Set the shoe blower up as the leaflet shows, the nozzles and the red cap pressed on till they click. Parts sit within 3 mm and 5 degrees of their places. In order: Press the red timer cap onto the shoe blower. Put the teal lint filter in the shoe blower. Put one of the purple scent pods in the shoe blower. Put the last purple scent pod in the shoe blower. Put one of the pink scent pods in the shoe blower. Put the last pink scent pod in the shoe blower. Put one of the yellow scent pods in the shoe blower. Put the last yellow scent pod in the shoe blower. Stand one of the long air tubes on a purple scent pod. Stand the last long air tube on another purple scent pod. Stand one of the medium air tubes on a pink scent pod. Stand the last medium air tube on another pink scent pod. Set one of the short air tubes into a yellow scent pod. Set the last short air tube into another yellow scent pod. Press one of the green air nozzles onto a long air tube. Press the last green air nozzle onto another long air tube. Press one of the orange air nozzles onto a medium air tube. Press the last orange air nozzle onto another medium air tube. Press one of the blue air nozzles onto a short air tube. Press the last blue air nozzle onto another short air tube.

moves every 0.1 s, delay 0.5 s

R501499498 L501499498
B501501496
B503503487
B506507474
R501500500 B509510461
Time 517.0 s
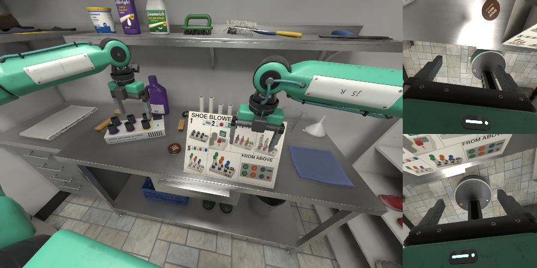C539 R539578328500600499597499474110e621528285 L434572366500600501596500474110e366531305 E516539

B512513450
L501499500 B515515441
B517516433
B518517427
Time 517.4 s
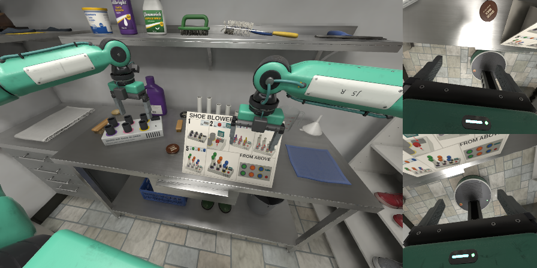C539 R539578328501600499597499474110e620528286 L434572366500600501596500474110e365532303 E516539

B519518423
B520519423
B519518425
B517517429
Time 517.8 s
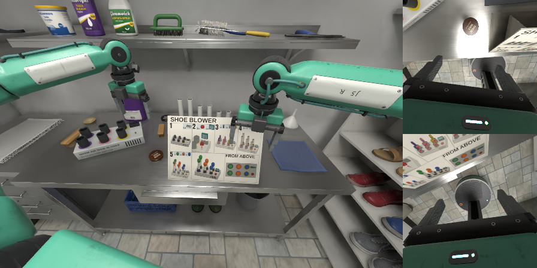C539 R539578328501600499597499474110e620528287 L434573366500600501596500474110e364531301 E516539

B516515435
B514514444
B511511455
B508508466
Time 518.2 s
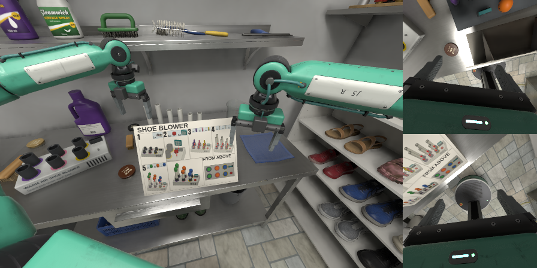C539 R539578328500600499597499474110e619528287 L434572366500600501596500474110e364531300 E516539

B505505479
hold
hold
B500500500
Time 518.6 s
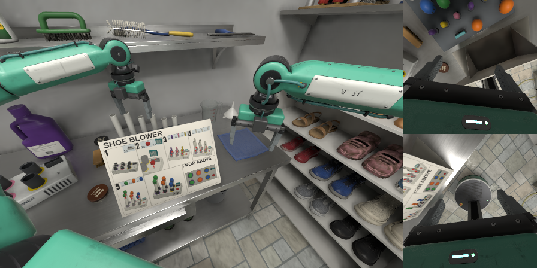C539 R539579328500600499597499474110e621528284 L434572366500600500596500474110e366531304 E515539

E510500
E534501
E568502
E600503
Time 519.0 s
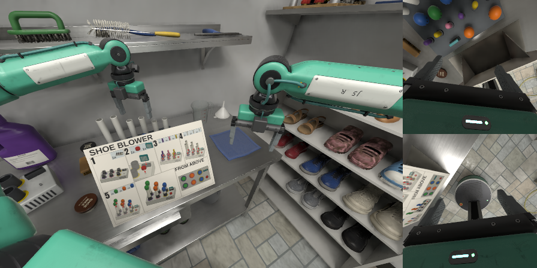C539 R539578328500600499597499474110e621528285 L434572366500600501596500474110e366531304 E516539

E623504
E631504
E623504
E598503
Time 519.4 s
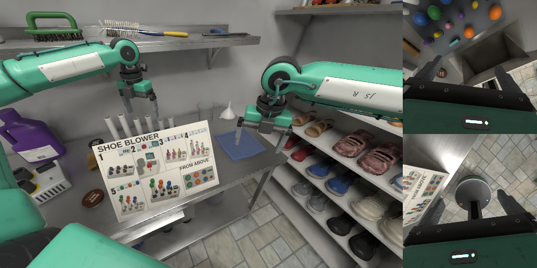C539 R546578325500600499594499467110e625528276 L445572370500600501594500467110e372531314 E520539

E562502
hold
hold
hold
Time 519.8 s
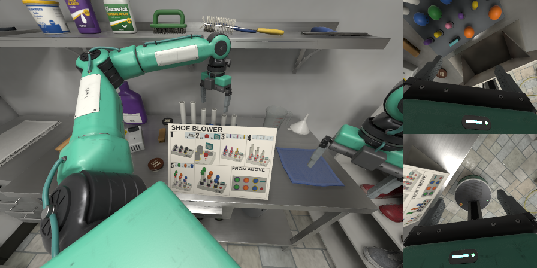C540 R589578290500600499566499425110e634527209 L522572379500600501566500425110e432531365 E549540

hold
hold
hold
L500508500502492499500
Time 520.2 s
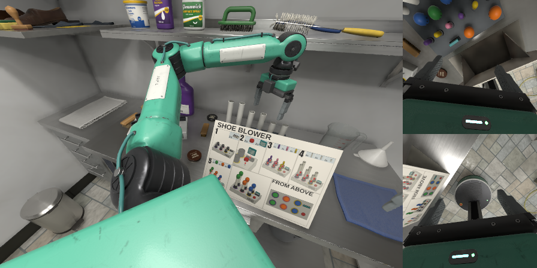C541 R603578263500600499544499410110e625527173 L563572367500600500543500410110e472531378 E564540

L502518502503484499460
L506526506503481499460
L510529510504481498460
L514529515504481498460
L516526518504481498476e516500500
L518523520504481498500
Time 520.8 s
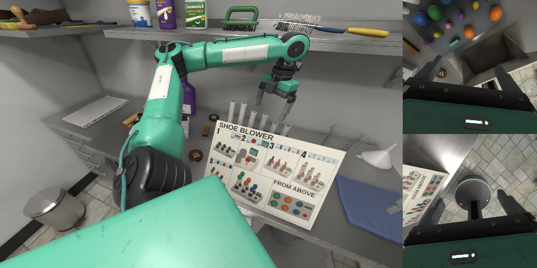C541 R604578262500600499543499410110e624527172 L565574367501600502550501413110e473532379 E565540

L520520521504481498500
L520520522504481498500
L521518523504481498500
L521517524504481498500
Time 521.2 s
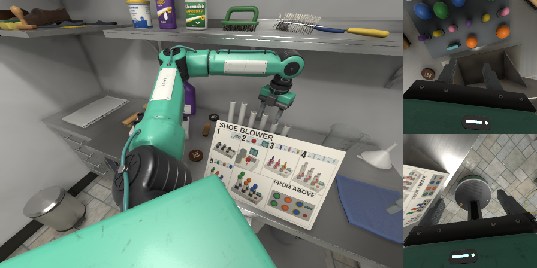C541 R604578262500600499543499410110e624527172 L569585371502600507570504428045e476534379 E565540

L521517524504481498500e529501496
L521517523504481498500e530501495
L521517522504481498500e531503494
L520518522504481498500
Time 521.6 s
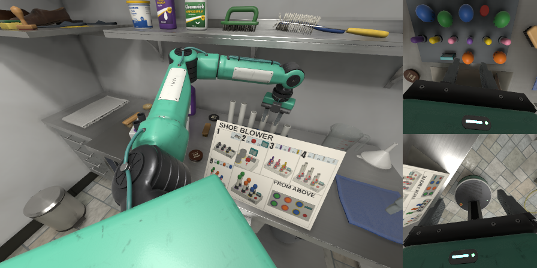C541 R604578262500600499543499410110e624527172 L577595381501599513587505451042e484534379 E565540

L519519521504481498500
L517518519504481498500
L513516515504481498500
L509513511505481498500
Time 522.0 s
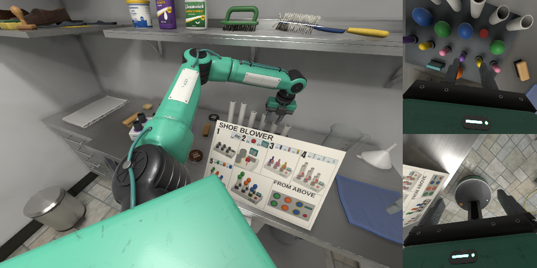C541 R604578262500600499543499410110e624527172 L586603392499598518597505478042e495535378 E565540

L506510507504483498500
L503505503503489498500
hold
hold
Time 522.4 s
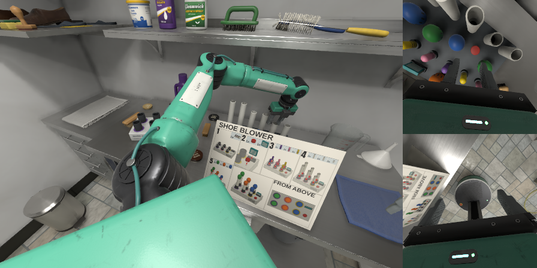C541 R603578262500600499543499410110e624527172 L595612401496598522600503507042e507538375 E565540

hold
hold
hold
L499498498
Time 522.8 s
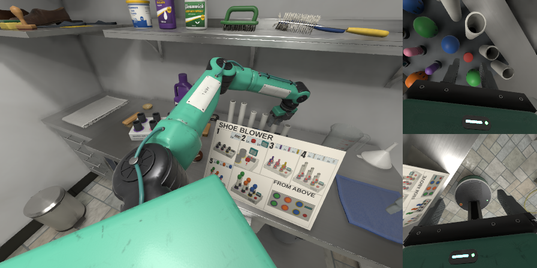C541 R603578262500600499543499410110e624527172 L598617405493596525595499531042e513541374 E565540

L499497497
hold
hold
hold
L498514498e507504498
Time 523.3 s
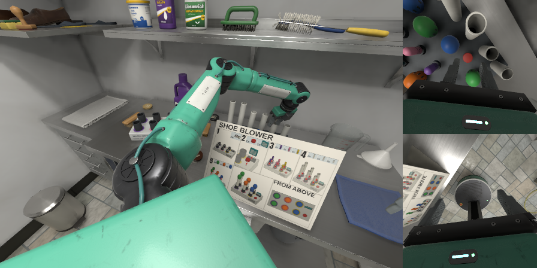C541 R603578262500600499543499410110e624527172 L598617405493596526595499531042e513541374 E565540

L498530497e508513499
L498542497500500501500e508529501
L499546498
L498541499
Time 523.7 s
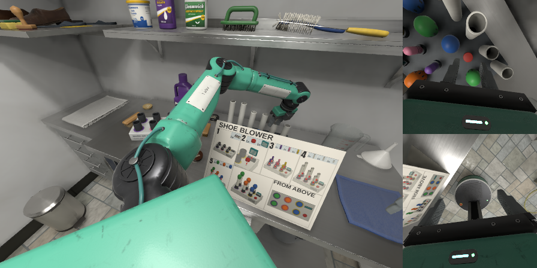C541 R603578262500600499543499410110e624527172 L598616405493596526595499531042e513541374 E565540

L499529498
L499514498
hold
hold
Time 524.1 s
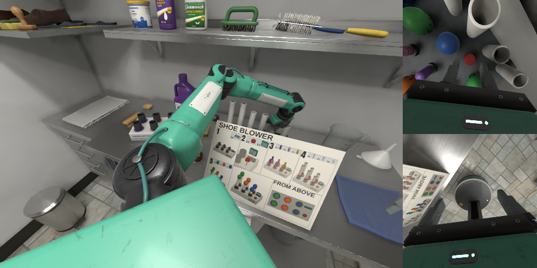C541 R603578262500600499543499410110e624527172 L597633405492596525595500531042e515550374 E565540

hold
L500498499500500500460
L500498499500500500460
L499499498500500500460
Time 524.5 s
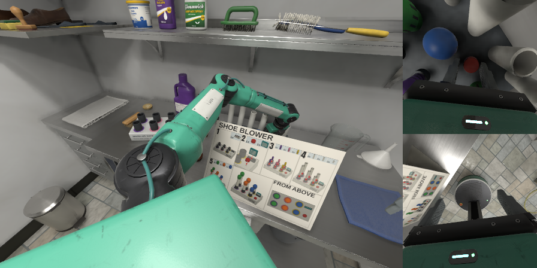C541 R603578262500600499543499410110e624527172 L597642405492596526595500531042e516554374 E565540

L499499498
hold
L500498499500500500462
hold
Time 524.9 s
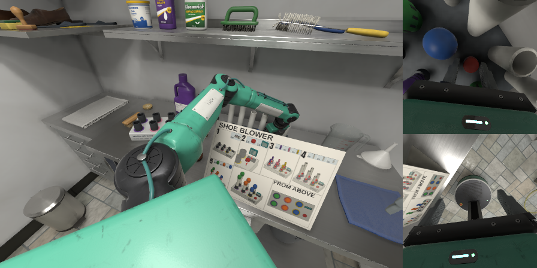C541 R603578262500600499543499410110e624527172 L598641405492596526595500531042e516554374 E565540

hold
L499496498
L499481498
L499464499e497484500
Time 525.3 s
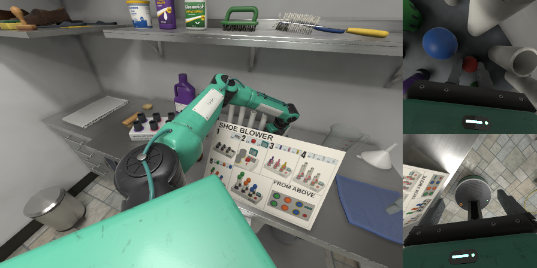C541 R603578262500600499543499410110e624527172 L597642405492596525595500531031e516555374 E565540

L499451499e496479500
L498445499e495477499
L493445500500502500500e490478501
L484451501500503500500e482481504
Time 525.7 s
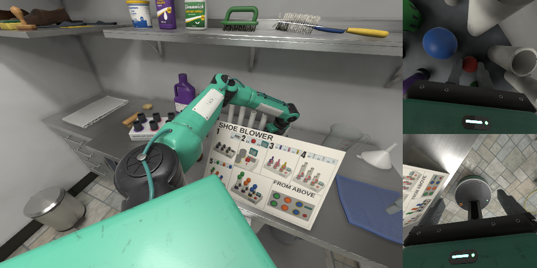C541 R603578262500600499543499410110e624527172 L597641405492596525595500531031e516554374 E565540

L467465502500503501500e467486508
L452478504500503501500e455492511
L445490505500503500500e448501512
L443497505499503500500e447507510
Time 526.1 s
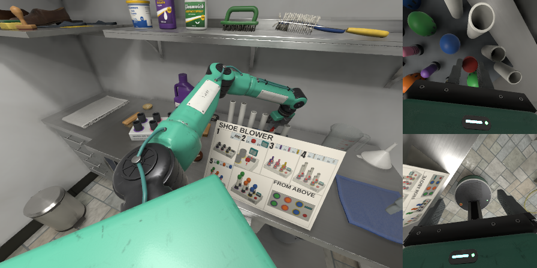C541 R603578262500600499543499410110e624527172 L597620405493596526595499531031e513545374 E565540

L443502505499503501500e446509506
L444504504500503501500
L445504504500503500500
L444504505500502500500
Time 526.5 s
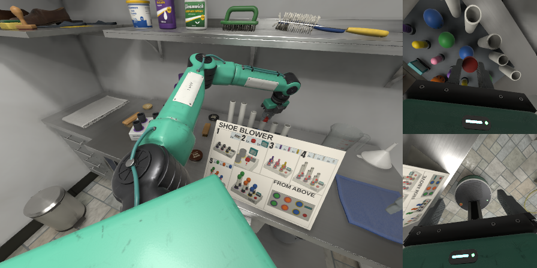C541 R603578262500600499543499410110e624527172 L582607406494596526597499526031e497539378 E565540

L443504505500502501500
L444503504500503501500
L444504504500503500500
L444504505500503500500
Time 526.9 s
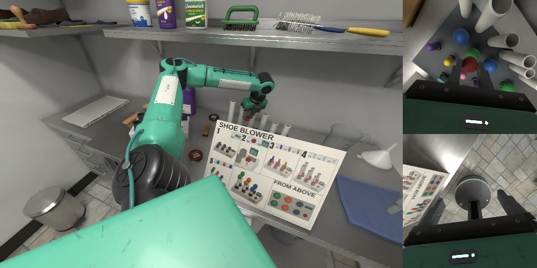C541 R604578262500600499543499410110e624527172 L555608409495596526598499520031e466545381 E565540

L444503505500503501500
L445503505500503501500e458532477
L444504505500503500500
L445504504500503500500
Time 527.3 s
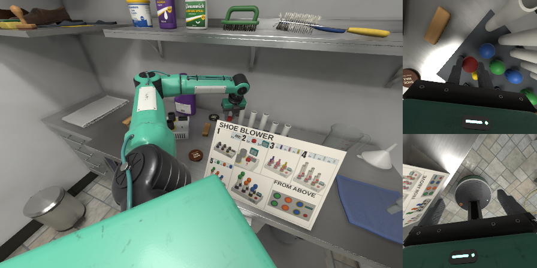C541 R604578262500600499543499410110e624527172 L534610411496596526599500517031e448553378 E565540

L443504504500503501500
L444503505500503501500e470525470
L446504505500503500500
L450504505500503500500
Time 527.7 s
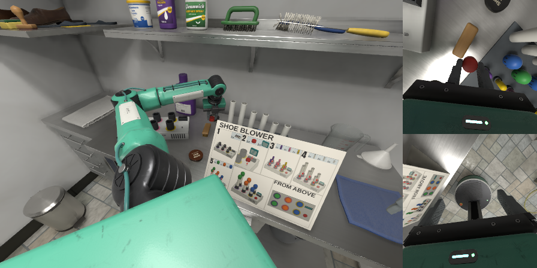C541 R604578262500600499543499410110e625527172 L510613414497597526599500512031e427567369 E565540

L458502504500503501500
L470501502500503501500e488508484
L484500500
hold
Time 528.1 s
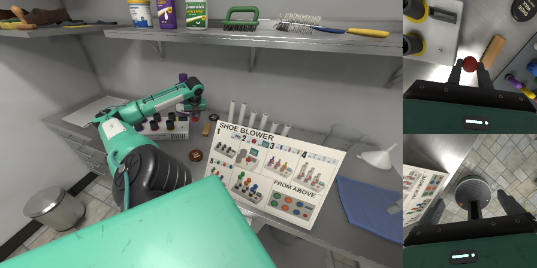C541 R604578262500600499543499410110e625527172 L486615416498597526600500508031e412580356 E565540

hold
hold
L498513496501499499500
L496526494
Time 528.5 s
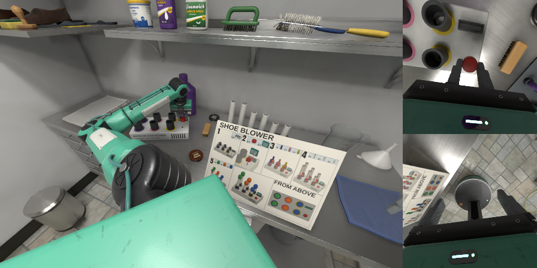C541 R604578262500600499543499410110e625527172 L470617418499597526600500503031e403585345 E565540

L497524495e497507493
L499514497
L500508498
L500506498
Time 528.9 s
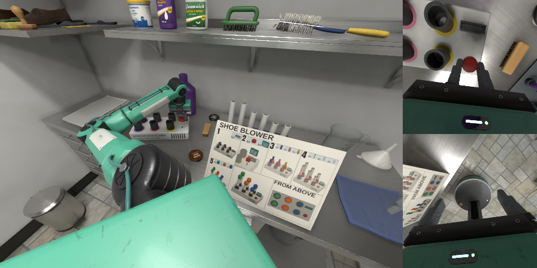C541 R604578262500600499543499410110e625527172 L470619418499597526600500504031e402586344 E565540

L499505499
L499504499
L500502499
hold
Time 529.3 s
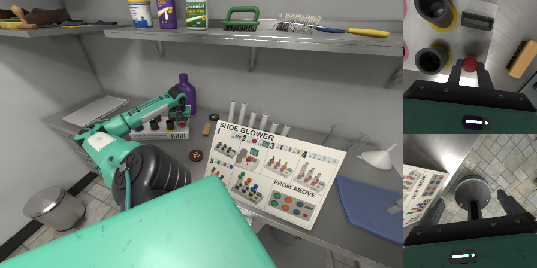C541 R604578262500600499543499410110e625527172 L469626417499596526600500504031e401588341 E565540

hold
hold
L499504499
L499507499
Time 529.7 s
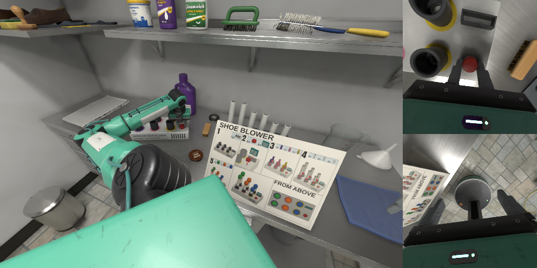C541 R604578262500600499543499410110e625527172 L469629417499596526600500504031e401588341 E565540

L499510498
L499511499
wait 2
L499506498
L499500498e502502501
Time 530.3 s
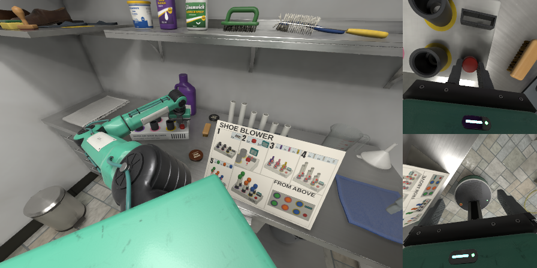C540 R604578263500600499543499410110e625527173 L469629417499596527600500504031e401588341 E565540

L499497498e502503501
L500495499
hold
hold
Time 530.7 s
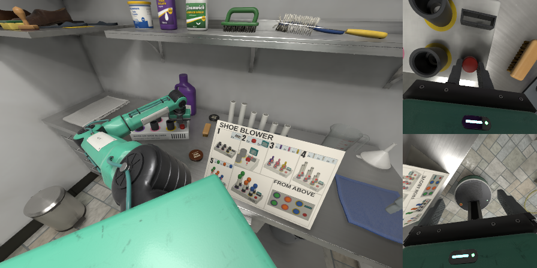C540 R604578263500600499543499410110e625527173 L469629418499596528600500504031e401588342 E565540

hold
hold
L500497499
L500498499501500500513
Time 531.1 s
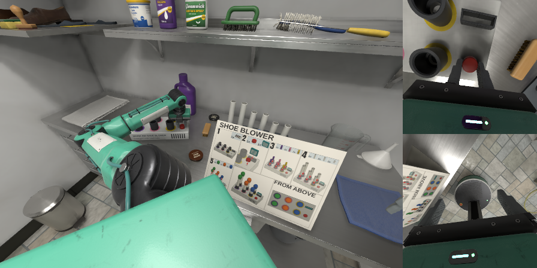C541 R604578262500600499543499410110e625527172 L469629416499597526600500504031e401589341 E565540

L500499499
L499500498
hold
L499497499
L499483499
L500468498500501501490
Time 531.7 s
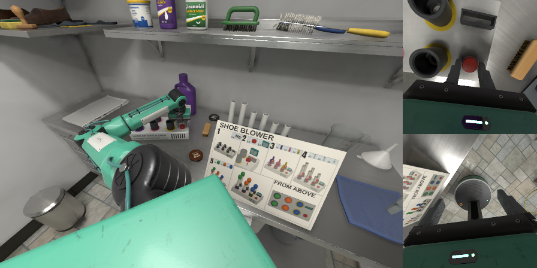C541 R604578262500600499543499410110e625527172 L469629417499596526600499504044e401589341 E565540

L502455498499508501500e505492510
L502449498499515502500e507492512
L504447497498518503500e505482514
L506447495498519503500e503467515
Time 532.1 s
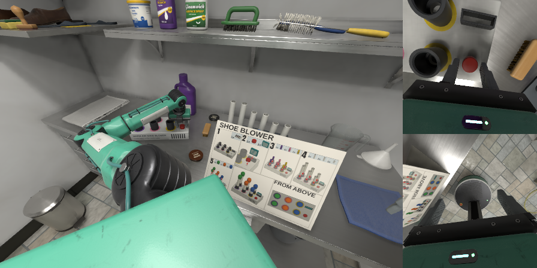C541 R604578262500600499543499410110e625527172 L469629417499596527600500504044e401589341 E565540

L510448494498519503500e503460515
L515449491499519502500e506461515
L522453488498519502500e509463516
L529459486498519502500e512464517
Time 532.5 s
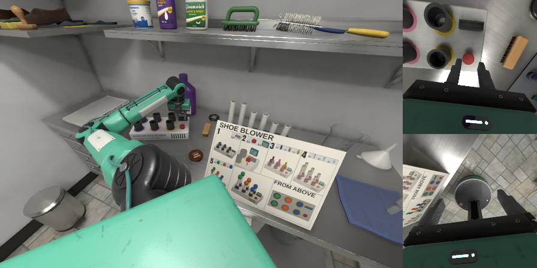C541 R604578262500600499543499410110e625527172 L469612416501597526600501493034e402586344 E565540

Re500500501 L537470482498518503500e517469518
L543482479499518503500e523478520
L546494477499519502500
L547503476498519502500
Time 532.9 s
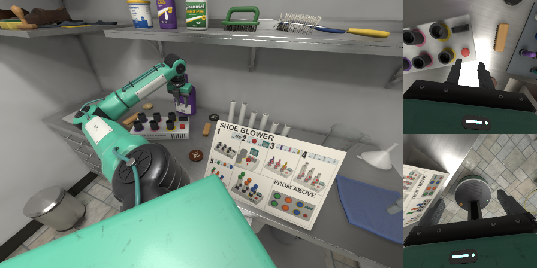C541 R604578262500600499543499410110e625527172 L474590414504597523594505465034e404571350 E565540

L547507476498519502500
L547508476498519502500
L547507476498519502500
L547507476498519502500
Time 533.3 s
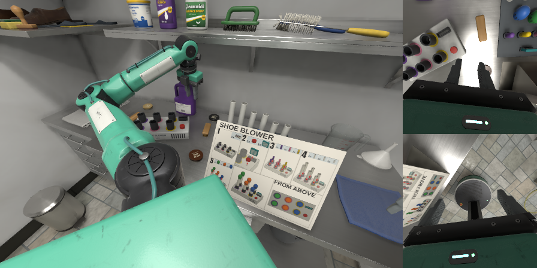C541 R604578262500600499543499410110e625527172 L489576408505598519580507441034e411558358 E565540

L547509476498519502500
L546512477498519502500
L542518478499518502500
L538526480499518502500
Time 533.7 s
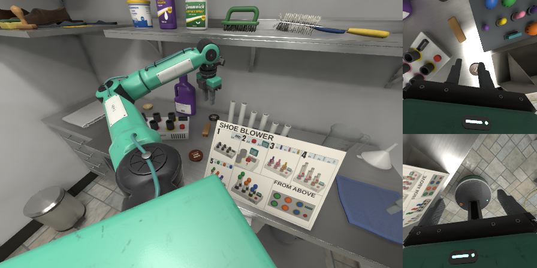C541 R604578262500600499543499410110e625527172 L510579398506599514560508420034e423557367 E565540

L532534482498519502500
L526541485498519502500
L519545488498519501500
L514548491498519502500
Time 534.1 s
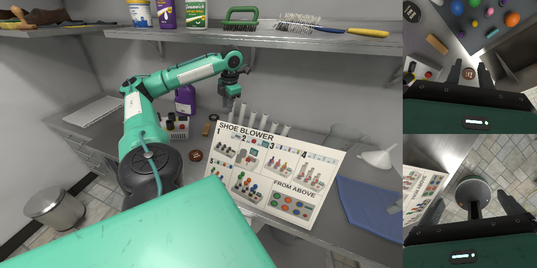C541 R604578262500600499543499410110e624527172 L533585388506599509531507405034e443558377 E565540

L508548494499518502500e511506503
L504545495499518502500
L502535496499519501500
L500526497498518502500
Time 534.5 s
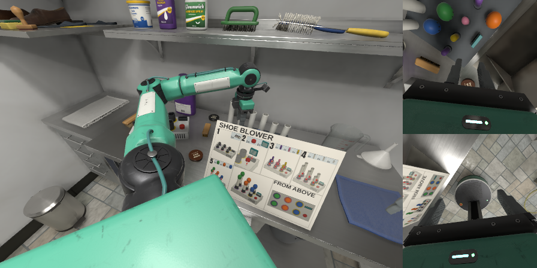C541 R604578262500600499543499410110e624527172 L545598382504600506507506400034e451560379 E565540

L499514499499511501500
hold
hold
hold
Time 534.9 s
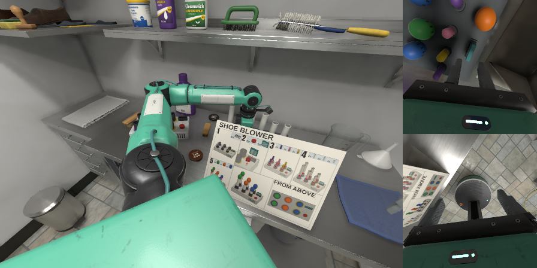C541 R604578262500600499543499410110e624527172 L550620379501600502475502403034e456564380 E565540

hold
hold
Le503496501
hold
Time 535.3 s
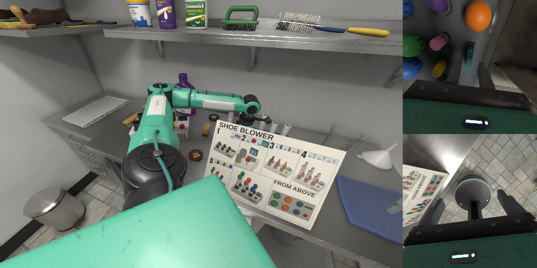C541 R604578262500600499543499410110e624527172 L550626379500600500462501407034e457565380 E565540

Re501501501 Le503491501
Le503488502
hold
Re500501502 Le504491501
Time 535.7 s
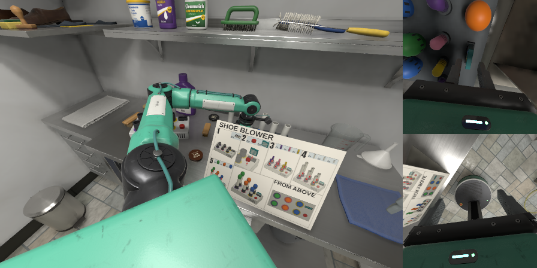C541 R604578262500600499543499410110e624527172 L550626379500600501463501407034e457565380 E565540

Re500500501 Le504488501
Le505489500
L499498499e505490500
Le505489500
